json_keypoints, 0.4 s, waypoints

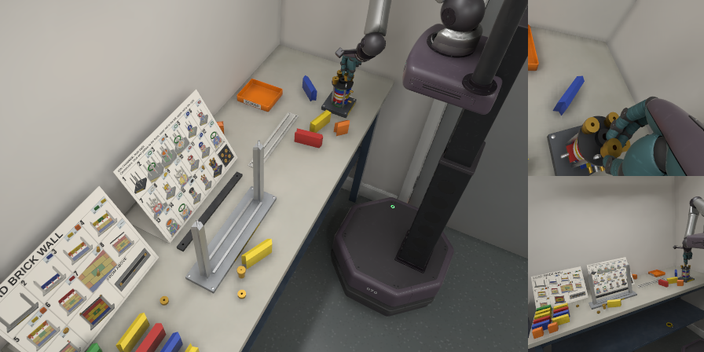R 384 -78 179, 0 0 -100, 69 -73 0, 15, tips 14 33 124, 23 64 125, 5 63 125, -10 43 55, -22 42 50. Base. Camera -59 1315 1258, 33 -56 -76, -86 -51 0
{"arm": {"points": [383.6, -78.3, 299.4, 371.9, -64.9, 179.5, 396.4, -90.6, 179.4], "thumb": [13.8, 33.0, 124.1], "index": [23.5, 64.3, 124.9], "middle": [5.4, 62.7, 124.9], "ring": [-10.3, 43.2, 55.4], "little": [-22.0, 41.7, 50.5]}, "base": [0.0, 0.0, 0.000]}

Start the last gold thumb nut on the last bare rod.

{"arm": {"points": [382.6, -79.3, 297.5, 376.0, -71.4, 177.5, 390.1, -86.3, 177.5], "thumb": [15.8, 53.1, 117.1], "index": [21.8, 53.1, 121.3], "middle": [5.3, 52.3, 120.4], "ring": [-10.5, 43.5, 55.3], "little": [-21.3, 40.8, 51.0]}, "base": [0.1, 0.0, 0.000]}
